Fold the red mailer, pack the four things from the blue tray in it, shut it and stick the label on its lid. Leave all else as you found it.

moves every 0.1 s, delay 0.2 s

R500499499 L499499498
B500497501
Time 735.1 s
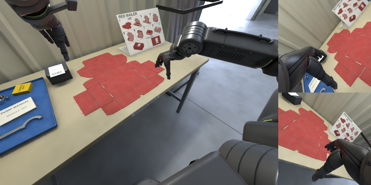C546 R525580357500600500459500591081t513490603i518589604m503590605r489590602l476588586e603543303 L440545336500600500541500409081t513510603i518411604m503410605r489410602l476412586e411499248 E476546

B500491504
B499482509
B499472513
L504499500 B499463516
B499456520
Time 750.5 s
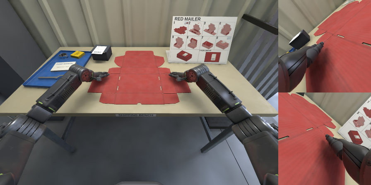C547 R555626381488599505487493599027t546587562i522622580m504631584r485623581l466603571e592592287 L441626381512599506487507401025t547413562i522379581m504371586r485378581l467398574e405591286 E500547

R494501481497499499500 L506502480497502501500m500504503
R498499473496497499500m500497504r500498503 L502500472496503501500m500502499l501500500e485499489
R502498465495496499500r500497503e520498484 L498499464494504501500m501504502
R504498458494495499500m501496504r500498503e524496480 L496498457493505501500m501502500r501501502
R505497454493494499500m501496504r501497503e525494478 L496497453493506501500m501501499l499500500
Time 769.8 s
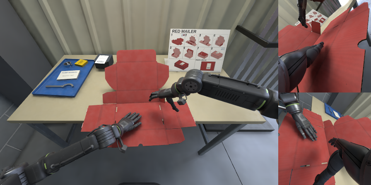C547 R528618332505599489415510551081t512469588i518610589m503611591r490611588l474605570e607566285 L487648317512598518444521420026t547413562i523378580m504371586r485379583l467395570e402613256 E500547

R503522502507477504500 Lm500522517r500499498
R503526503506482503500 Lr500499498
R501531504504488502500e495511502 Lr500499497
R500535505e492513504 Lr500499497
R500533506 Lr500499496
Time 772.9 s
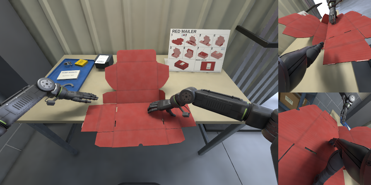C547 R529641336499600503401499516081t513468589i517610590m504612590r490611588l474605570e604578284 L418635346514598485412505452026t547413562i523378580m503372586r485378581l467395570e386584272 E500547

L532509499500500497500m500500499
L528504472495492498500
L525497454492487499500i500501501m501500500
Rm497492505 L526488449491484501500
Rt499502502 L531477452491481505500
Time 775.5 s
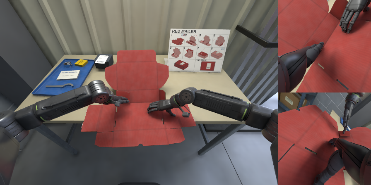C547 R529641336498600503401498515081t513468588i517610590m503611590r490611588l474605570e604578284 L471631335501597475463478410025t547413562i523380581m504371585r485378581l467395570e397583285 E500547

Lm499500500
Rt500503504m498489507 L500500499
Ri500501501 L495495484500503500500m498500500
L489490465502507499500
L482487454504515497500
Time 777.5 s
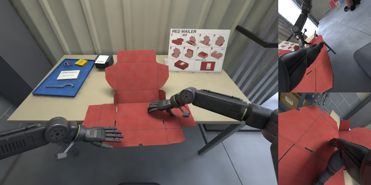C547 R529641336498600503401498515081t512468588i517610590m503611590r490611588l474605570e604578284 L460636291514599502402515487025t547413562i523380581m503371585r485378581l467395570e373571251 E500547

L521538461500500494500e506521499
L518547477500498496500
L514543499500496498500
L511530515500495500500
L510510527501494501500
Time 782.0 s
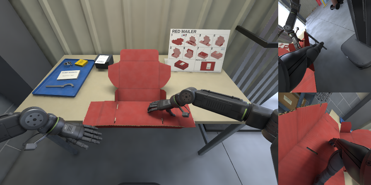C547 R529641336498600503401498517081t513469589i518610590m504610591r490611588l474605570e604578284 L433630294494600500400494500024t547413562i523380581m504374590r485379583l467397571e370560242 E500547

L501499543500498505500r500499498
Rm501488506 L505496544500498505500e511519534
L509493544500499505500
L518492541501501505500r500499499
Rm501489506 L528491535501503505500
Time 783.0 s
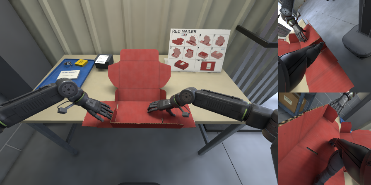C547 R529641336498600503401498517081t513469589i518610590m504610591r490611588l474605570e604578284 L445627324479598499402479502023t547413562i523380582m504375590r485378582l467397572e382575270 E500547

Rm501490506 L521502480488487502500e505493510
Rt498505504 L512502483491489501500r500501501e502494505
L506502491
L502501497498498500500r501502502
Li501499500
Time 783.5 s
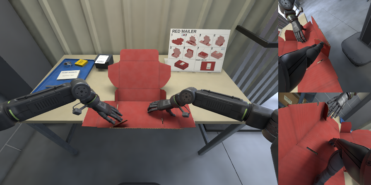C547 R529641336498600503401498517081t513469589i518610590m504610591r490611588l474605570e604578284 L455627317477596482404475491023t547413562i522380582m504374589r485377581l467397572e386573278 E500547

Rm500490506
L500499501
L496489508502500499500i501500499
L490477517505500497500i501500499
L491467520505495496500i501498498
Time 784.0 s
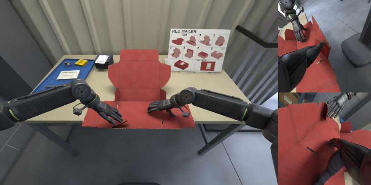C547 R529641336498600503401498516081t512469589i518610590m503610591r490611588l474605570e604578284 L455627317477595481404475490024t547413562i522379582m504374589r486379582l467397572e387573278 E500547

L496464516504490497500i501499500
L509477515502484499500i500500501
Rt499505504 L522497517501481501500i500501501
L528517514500482502500
Rt499505505 L526530508500487502500m500497497
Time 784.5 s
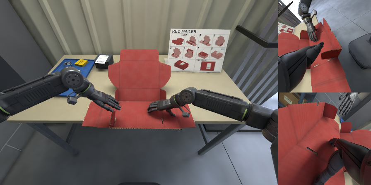C547 R529641336498600503401498516081t512469589i518610590m503610591r490611588l474605570e604578284 L455615325483597484405479476024t547413562i523379581m504374589r486379582l467397572e385569278 E500547

L523539502501492500500
L521544499502495499500e511519505
L517542499503497498500m500498497e510517503
Rm500491506 L513535501503499498500
Rt499504504 L507527501m500500499
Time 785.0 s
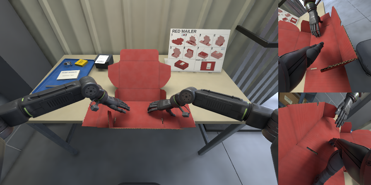C547 R529641336499600503401498516081t513469589i518610590m503610591r490611588l474605570e604578284 L466630327485597482411478460026t547413562i523379581m504371586r486379582l467397572e392575283 E500547

L503520500m500501501
L501512499
Lm500501502
Rt499504503 Lm500502503
Lm500503504
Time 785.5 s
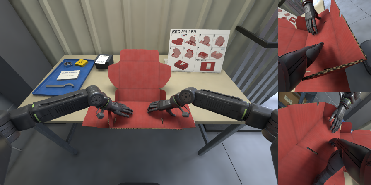C547 R529641336499600503401498516081t513469590i518610590m503611591r490611588l474605570e604578285 L468639328487598485411482458027t547413562i523379581m504369583r486378582l467397572e394581284 E500547

Lm500504505r499500500
R501508499t499504503 Lm500505506
R501497501500501498500
R501483503502503497500t499504503 Lm499505506
R501468507502505498500 Lm499506506
R502457508500504499500t500499499m500501499 Lm498506507r500501501
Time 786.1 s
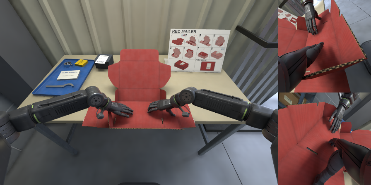C547 R529641336499600503401499517081t512471591i518610590m504608593r490611588l474605570e604578284 L469639328488598485411483458027t547413562i523379581m505368582r485378581l467397572e394581283 E500547

R504452510496503500500t501497497m500507495
R505451512493501501500m500508495e498479509 Lm498506507
R504465520489500502500 Lm498507508
R502483528485500503500t500499499
R500501534483500504500m500501499 Lm498508508r500501501
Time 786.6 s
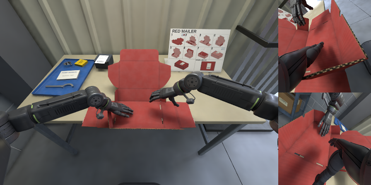C547 R530621340500600499402500522081t513470589i518610590m504609592r490611588l474605570e606570285 L469639328488598485411483458027t547413562i523379581m504369583r485378581l467397572e393581282 E500547

R499511536484500504500t500499500
R499522526488500503500 Lm498508508r500501501
R498531514 Lr500501501
R492530504498500500500 Lr500501502
R485521501 Lm498508509
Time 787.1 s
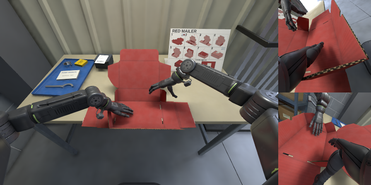C547 R530624353494597475402500521081t513469589i518610590m503611591r490611588l474605570e591572296 L469639327489598485411484458026t547413562i523379581m504370584r485379582l467397572e393580282 E500547

R485516498502501499500 Lr500500501
R492516493504501499500e502504498 Lr500501501
R498515488507500498500 Lm498509510r500501500
R501510484509500498500 Lm497510510r500502502
R502507482510500498500 Lr501500500
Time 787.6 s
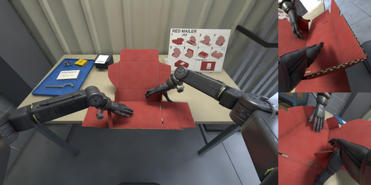C547 R526633353495597477402500522081t513469589i518610590m503611591r490611588l474605570e587577297 L469639327489598486411484458026t547413562i523379581m504370584r485379583l467397572e393581282 E500547

R502508481509500498500
R501509481508500498500 Lm498510510
R501511481508500498500
R501512481508500499500
R501513481507500499500t500500499 Lm498511511r500500499
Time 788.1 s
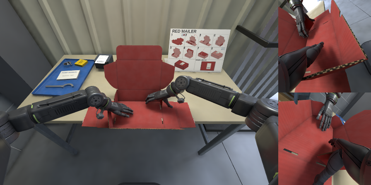C547 R526637346499600492402501522081t513469589i518610590m503611591r490611588l474605570e596577292 L469639328489598486411484458026t547413562i523379581m503370584r486379582l467397572e393581283 E500547

R501513485504500499500
R501512490
R501511493500500500500
R501512493
R502512494t500500501 Lm499512511
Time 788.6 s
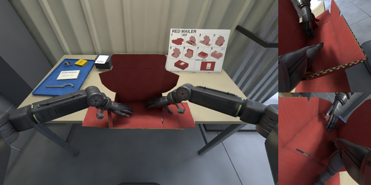C547 R526640340500600502402500522081t513469588i518610590m503611591r490611588l474605570e601577288 L469639328489598486411484458026t547413562i523379581m503370585r486379582l467397572e393581283 E500547

Lm499512512r500500501
hold
hold
L493490500499504504500m499513512
L486476499499508504500m499513513
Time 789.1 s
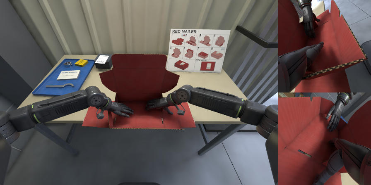C547 R526641339502600503402501521081t513469589i518610590m503611591r490611588l474605570e602577287 L469639328489598486410484458026t547413562i523379581m503370584r486378582l467397572e394581283 E500547

L481466499500512504500m499511510
L480465499501514504500m500499499r500500499
Rt500500499 L478473497502517503500m501491491
L476482495502520502500m501489490
L475487495503522501500
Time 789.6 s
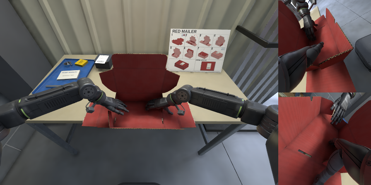C547 R526641339502600504402501521081t513469589i518610590m504611590r490611588l474605570e602577287 L462628328483598489406480472021t547413562i523379581m503381595r486379582l467397572e391575282 E500547

L475487494503521500500
Rm500499501 L473481492503514498500m500499499
L470475487502506494500r500500501
L464480478501501489500
L459491469500498485500
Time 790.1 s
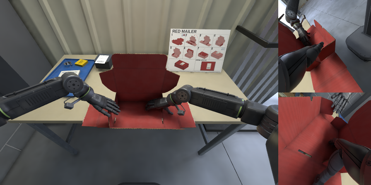C547 R526641339502600504402501521081t513469588i518610590m503611591r490611588l474605570e602577287 L450621325482598500402482498026t547413562i523379581m503371586r486379581l467397572e385571276 E500547

Rt499500501 L459508463499498484500
L461522461499497485500m500501500
L465533461500497487500r500500499
L469540463500496489500
L475548468500495491500
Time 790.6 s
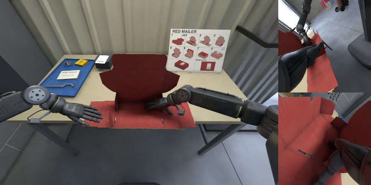C547 R526641339501600504402501521081t512469589i518610590m503611591r490611588l474605570e602577287 L433622310505600500400505496025t547413562i523379581m503372586r486379582l467397572e373564252 E500547

L481555475500493492500
L488560483500492495500
L493560491500492497500
L497553502500492499500r500500501
L500542512501493500500e507524517
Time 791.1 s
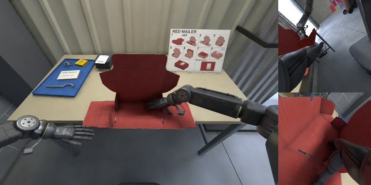C547 R526641339501600504402501521081t512469589i518610590m503611591r490611588l474605570e602577287 L423646298519598502403519486025t547413562i523379581m503372586r486379581l467397572e371562242 E500547

Rt499500499 L500520521501494500500
L499498524501495500500
Rt500500499 L496478518501495499500
L493466512501495498500
Rt501500500m500499500 L492464516501496497500
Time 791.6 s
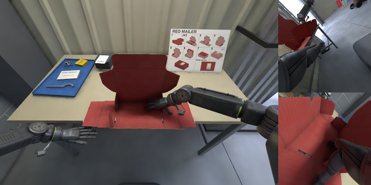C547 R526641339501600504402501521081t512469589i518610590m503611591r490611588l474605570e602577287 L422657305520598505405521477025t547413562i523379581m503372586r486379582l467397572e373571248 E500547

L493467525501497496500
L497469531501498496500r499500499
L502468533501499497500m500501501
Ri501499500m502497502 L507466532501500497500
R503510497m503497503 L511465530501502497500
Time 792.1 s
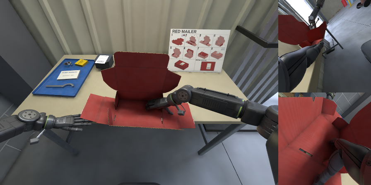C547 R526641339501600504402500522081t513469588i517611589m502612589r490611588l474605570e602578287 L419642315525597507408526472025t547413562i523379581m505372586r485379582l467397572e372567247 E500547

Rm503496503 L518465527501503497500i499500499
Ri501498501m503496504 L524466523501503496500m500498499
Rt500500501 L528467520501502496500i499499498m500499500
Rm504496504 L528469517501502496500m500498498e505499517
Rm504495503 L521478512501502497500i500499500
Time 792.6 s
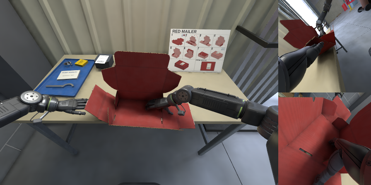C547 R526641339500600504402499522081t513469588i518610589m502612590r490611588l474605570e602578287 L426627328530595508408531476024t547413562i522380582m504373588r485379582l467397572e374568254 E500547

Ri500501500 Li500500501
Rt499500500i499501500 Li500500501m500496496
Rm503495503 Lm500496495
Rt498500500
Rt500500499 Lm500497496
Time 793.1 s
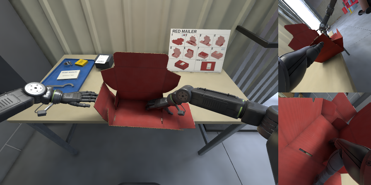C547 R526641339501600504402500522081t512469589i518610590m503611591r490611588l474605570e602578287 L432620332533594508409534478025t547413562i522379581m504372587r485379582l467397572e375567258 E500547

Rt500500499 Lm500497496
L503499500
Lm500497496
L503499500m500498496
Lm500497495
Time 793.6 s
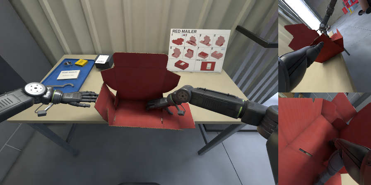C547 R526641339501600504402500522081t512469589i517610590m504611591r490611588l474605570e602578287 L432620332533594508409534478025t547413562i522379581m504371586r485379582l467397572e375568258 E500547

Lm500498496
Rt501500500m501495502 Lm500497495
Lm500498496
Lt503501501i500502501m500500501
Lt516516510i499508509m500504505r501501502
Lt518540525i497516514m500516512r502509509l502502503
Lt499564537i496523517m500524515r503517515l505507508
Lt463576533i497522514m500533513r503521515l508513512
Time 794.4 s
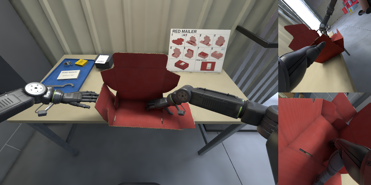C547 R526641339501600504402500522081t513469588i517610590m504610591r490611588l474605570e602578287 L433620332534594508409534478029t556420567i522384586m503374589r485379583l467397572e375568258 E500547

Rt500500501m500497502 Lt454561518i498514507m500522506r503522512l508513511
Lt464535505m500514503r502516507
Lt483517498m500507501r501509503
Rt499500500 Lt495508498
Rm500498502 L506496503501501496500t494497500i500505501m500505500r500506500l501503502
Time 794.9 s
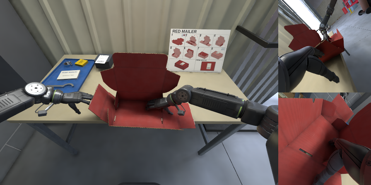C547 R526641339501600504402500521081t513469589i517610590m504610591r490611588l474605570e602577287 L433620332533594508409534478081t520505605i517411604m503410605r490408602l475411585e375568258 E500547

L515489509502503489500t496496501m500504500r500505500
Rm499498502 L522484515504504483500i500504500r500505500
L525482518504505480500t499495501i500497499m501500500r500503500l500503502
L529483515504504480500t500484502i500501500m500502500
L535488509503504482500t501470501i500509501m500505500e514526513
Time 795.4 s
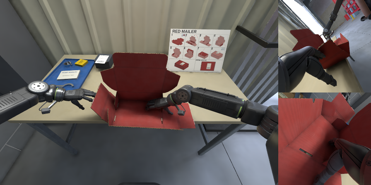C547 R526641339501600504402500521081t512469589i517610590m504610591r490611588l474605570e602578287 L438616335547588509414548482074t513505605i517420607m503417606r490416602l477415587e376570261 E500547

L540493503503504485500t501465497i500514501m500508500e515531510
L542498500502504487500t501477496i500509500e518535508
Rt500500499m499499501 L542503499502503491500t499525498i501486497m500493499e519534507
L541509498501502496500r500499500e519530506
Rt501500499 L537515498500501503500i501483497e516521507
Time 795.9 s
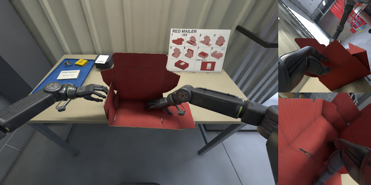C547 R526641339501600504402500521081t512469589i517610590m504610591r490611588l474605570e602578287 L455611338569572509428569491027t514470604i517436609m504425606r490418602l476417588e383582267 E500547

L532520499499501510500i501488496m500498500
L524518499499502512500i501489495
L514512500i501489494
hold
Li500498498
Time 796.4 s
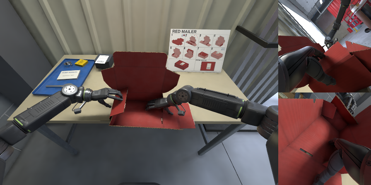C547 R526641339501600504402500521081t514469588i517610590m503611591r490611588l474605570e602578287 L468618338563577507423564492074t513503604i518417606m503417605r490417602l476417588e390590271 E500547

Rt500500501 Li500503502
Li500505503m500500501
Rt499500501 L502503500499500503500
L503507501499500505500
L504510502499501507500
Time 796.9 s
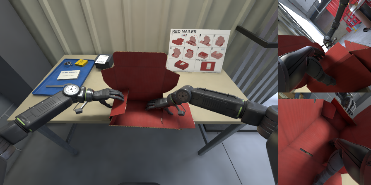C547 R526641339501600504402500521081t514469589i517610590m503611591r490611588l474605570e602578287 L469618338562578506422563493075t513504604i518416604m503417605r490417602l476417588e390590272 E500547

Rt498500500 L505512503499501508500
L502506502500500504500
Rm500498501 L497495502500499497500i499501501m500502501
L491487501501498493500
Rt499501499 L488485501501498492500
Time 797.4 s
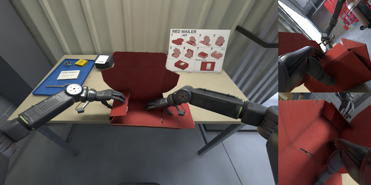C547 R526641339500600504402500521081t512468589i517610590m503611591r490611588l474605570e602578287 L470621339558582505419558493075t513504604i518417605m504416605r490417602l476417588e391590274 E500547

L487487500501499492500m499503500
L487488500500499492500
hold
Rt500501501 L501500500500499499500
Rt501500501m501497502 L509508500500500504500m500499499
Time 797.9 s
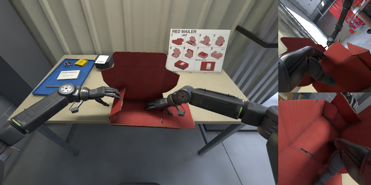C547 R526641339501600504402500522081t512469588i517610590m503611590r490611588l474605570e602578287 L465614339568573508427568492073t513504604i517418606m503419606r490417602l476417588e389591270 E500547

L515513500499501508500
Rt499501501 L514513500499502508500m501499500
hold
Li501500499m501499500
Rt498501500
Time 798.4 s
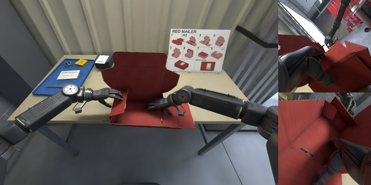C547 R526641339501600504402500522081t514469589i517610590m503611590r490611588l474605570e602578287 L468618339563578507423563492074t513504604i517418606m503418605r490417602l476417588e390591271 E500547

L502501500500500501500
Lm500500501
hold
Rm501497503 L503504500500501503500t500494500i500508500m500506500r500504500l500503501
Rt499501501 L507509501499501507500i500508501m500505500
L510513501499502510500t500494500i500508501m500505500r500504500e503492512
